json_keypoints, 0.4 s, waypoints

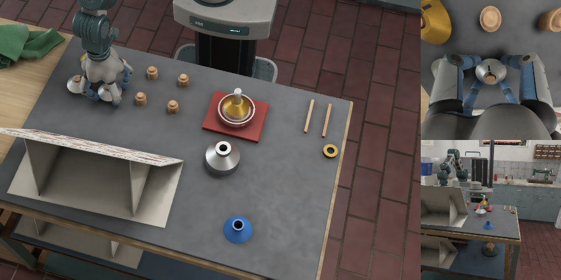R 445 -207 35, 0 0 -100, 73 68 0, 63, tips 0 -40 159, 41 0 158, 0 42 158, -41 0 158. Base. Camera 1201 278 1238, -48 -12 -87, -25 97 0
{"arm": {"points": [445.3, -206.5, 155.2, 415.0, -234.8, 35.3, 475.7, -178.6, 35.2], "thumb": [0.0, -40.3, 158.5], "index": [40.8, 0.0, 158.3], "middle": [0.0, 41.5, 158.2], "ring": [-41.3, 0.0, 158.0]}, "base": [0.0, 0.0, 0.000]}

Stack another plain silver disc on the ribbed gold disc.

{"arm": {"points": [445.4, -206.5, 161.9, 420.8, -229.4, 41.9, 470.0, -183.9, 41.9], "thumb": [0.0, -33.3, 155.6], "index": [30.9, 0.0, 154.4], "middle": [0.0, 30.6, 154.3], "ring": [-31.4, 0.0, 154.1]}, "base": [0.1, 0.0, 0.000]}
